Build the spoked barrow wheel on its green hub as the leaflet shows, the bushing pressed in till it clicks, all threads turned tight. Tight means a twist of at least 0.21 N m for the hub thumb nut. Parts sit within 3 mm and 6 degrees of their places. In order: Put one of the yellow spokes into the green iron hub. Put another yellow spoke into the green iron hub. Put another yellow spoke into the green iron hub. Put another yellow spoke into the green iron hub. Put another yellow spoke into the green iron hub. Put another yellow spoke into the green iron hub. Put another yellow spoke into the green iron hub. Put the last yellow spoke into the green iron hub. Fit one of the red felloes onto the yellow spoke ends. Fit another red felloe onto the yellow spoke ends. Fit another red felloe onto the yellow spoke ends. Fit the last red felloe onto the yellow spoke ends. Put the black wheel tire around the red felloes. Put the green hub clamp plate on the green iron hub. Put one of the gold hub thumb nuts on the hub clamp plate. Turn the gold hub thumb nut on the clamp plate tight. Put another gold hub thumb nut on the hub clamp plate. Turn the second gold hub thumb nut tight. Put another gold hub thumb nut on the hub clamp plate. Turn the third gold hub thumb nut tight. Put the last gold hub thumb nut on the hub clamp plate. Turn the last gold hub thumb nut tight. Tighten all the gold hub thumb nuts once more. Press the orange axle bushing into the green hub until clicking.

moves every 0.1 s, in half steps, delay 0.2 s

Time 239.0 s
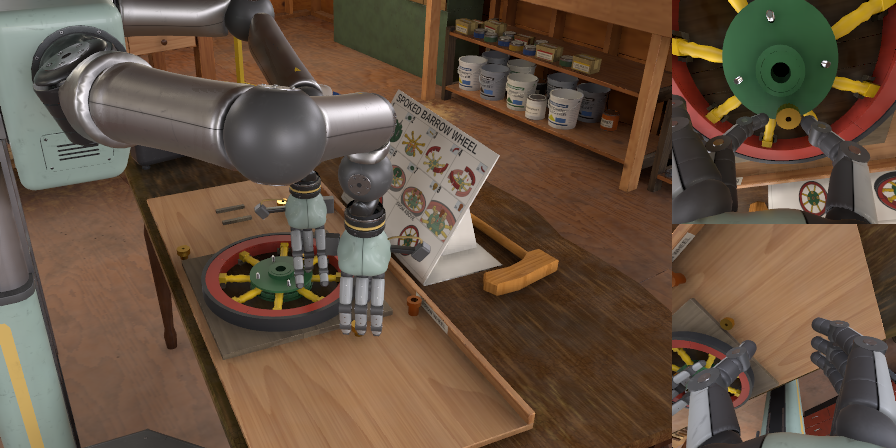C530 R510666473499600501490501401064t500458645i523540646m500540646r477540647e484566410 L483687546500600500486500599036t500528645i523398629m500475646r477400631e454583605

hold
hold
L499500502
L499500502
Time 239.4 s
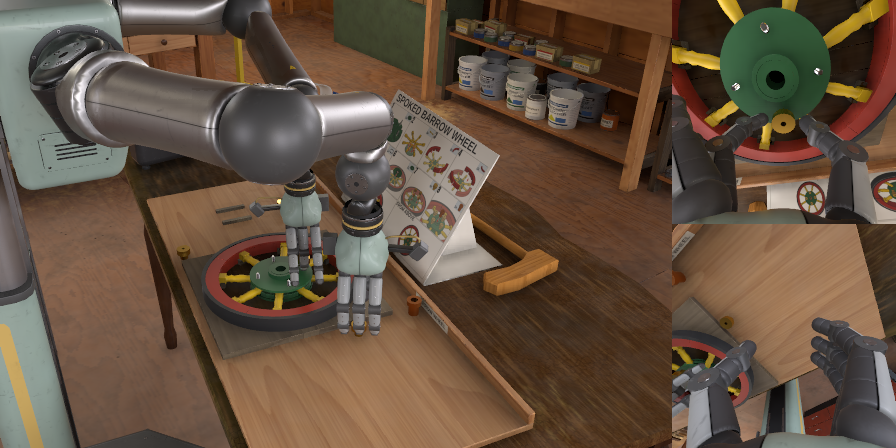C530 R510666473499600501490501401064t500458645i523540646m500540646r477540647e484566410 L483687546500600500486500599036t500527645i523398629m500474647r477400631e454583605

hold
hold
L481496499
L467494491
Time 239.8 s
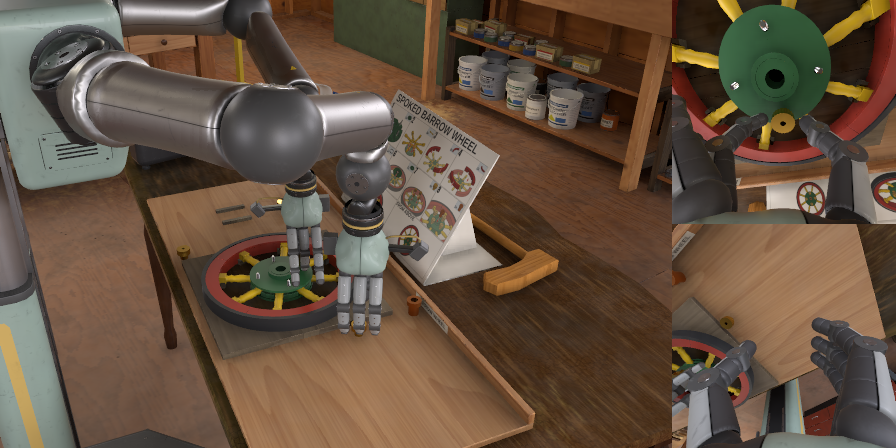C530 R509666473499600501490501401064t500458645i523540646m500540646r477540647e484566410 L483688546500600500486500599036t500527645i523398629m500474647r477400631e454583605

L471496472
L490498459
L540498475
L577498506
